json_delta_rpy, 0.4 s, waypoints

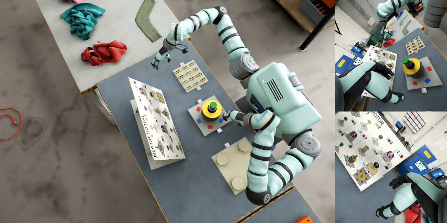R 424 -474 201, 0 0 -100, 100 0 0, 63, tips 13 1 105, 18 77 106, 3 77 106. L 309 -24 263, 0 -1 -100, -50 87 0, 49, tips 13 -8 105, 18 -70 106, 3 -70 105. Base. Camera 686 130 1279, -14 -31 -94, -87 49 -4

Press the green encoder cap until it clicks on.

{"right": {"position": {"x": 0.5, "y": -0.5, "z": 0.0}, "rotation": {"roll": -0.1, "pitch": 0.0, "yaw": 0.0}, "grip": 0.77, "thumb": {"thumb_x": -0.5, "thumb_y": -0.4, "thumb_z": 0.0}, "index": {"index_x": 0.0, "index_y": 0.2, "index_z": 0.0}, "middle": {"middle_x": 0.2, "middle_y": -0.6, "middle_z": 0.0}}, "left": {"position": {"x": 1.2, "y": 5.7, "z": 3.1}, "rotation": {"roll": 0.3, "pitch": 0.2, "yaw": 0.1}, "thumb": {"thumb_x": 0.2, "thumb_y": 0.7, "thumb_z": 0.0}, "index": {"index_x": 0.0, "index_y": -0.2, "index_z": 0.0}, "middle": {"middle_x": 0.0, "middle_y": -0.4, "middle_z": 0.0}}, "base": {"forward": 0.0, "left": 0.1, "turn_left": 0.0}}
